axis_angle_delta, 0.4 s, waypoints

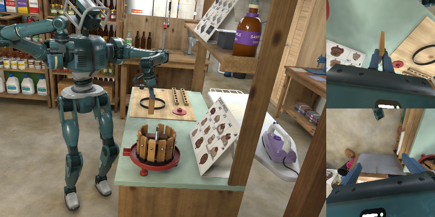R 372 -239 409, 0 0 -100, 26 97 0, 110. L 499 224 223, 7 22 -97, -95 30 0, 11. Base. Camera 1695 -588 798, -73 55 -41, 57 82 9

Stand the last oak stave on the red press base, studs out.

right position: 0.0 0.0 0.0
left position: 0.0 0.0 0.0; rotation: 0.44 0.09 0.89 0.7; gripper: 0.0
base: 2.6 -1.6 0.0
